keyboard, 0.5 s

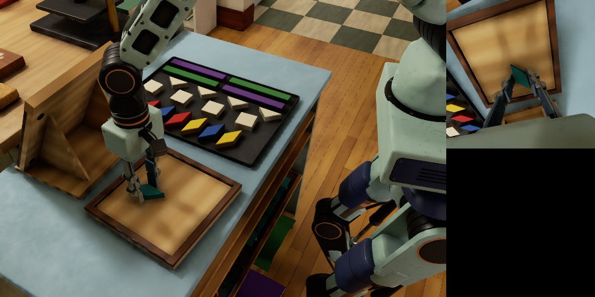R -160 643 553, 0 100 0, -56 0 -83, 37. Base. Camera 689, 0 70 72, 100 0 0

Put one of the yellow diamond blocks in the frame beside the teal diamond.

> d17 r29 w17 q5 z5
